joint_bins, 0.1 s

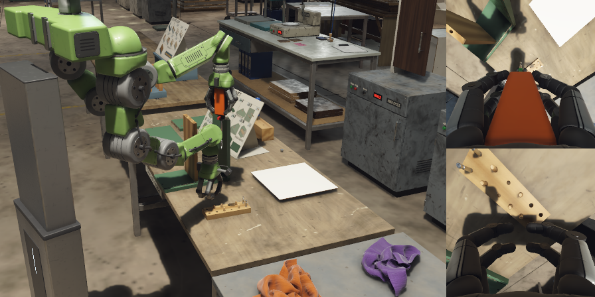R joints -22 -2 50 40 146 107 -38, 496 -26 67, 0 1 -100, -90 -44 0, 18, tips 19 -17 131, 18 17 130, -18 16 131, -18 -17 130. L joints -18 32 71 10 119 149 -105, 599 36 383, 0 0 -100, 48 -88 0, 35, tips 19 25 145, 18 -26 146, -18 -25 146, -18 26 146. Torso joints 831. Base. Camera -519 -1417 988, 57 73 -39, 79 -61 0

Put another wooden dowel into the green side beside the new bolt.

128 129 125 128 129 124 129 36 128 128 128 128 128 128 128 128 128 128 128 128 128 128 128 128 128 128 128 41 128 128 128 128 128 128 128 128 128 128 128 128 128 128 128 128
